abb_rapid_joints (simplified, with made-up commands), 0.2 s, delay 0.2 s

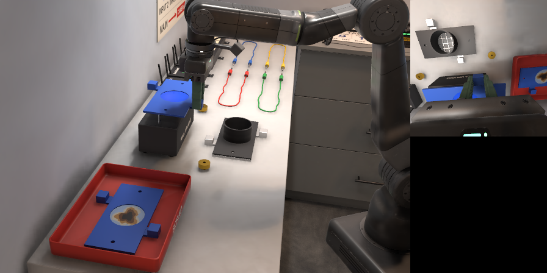R joints -71 29 55 0 95 12, 297 482 1002, 0 0 -100, -86 52 0, 23. Torso joints 265. Base. Camera -682 848 1483, 81 -32 -48, -35 -94 5
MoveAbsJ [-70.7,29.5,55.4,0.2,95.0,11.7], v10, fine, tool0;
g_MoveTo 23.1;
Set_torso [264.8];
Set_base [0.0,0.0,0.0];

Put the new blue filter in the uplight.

MoveAbsJ [-66.7,32.8,52.5,-0.1,94.5,7.7], v80, fine, tool0;
g_MoveTo 0.0;
Set_base [-0.2,-0.1,0.0];
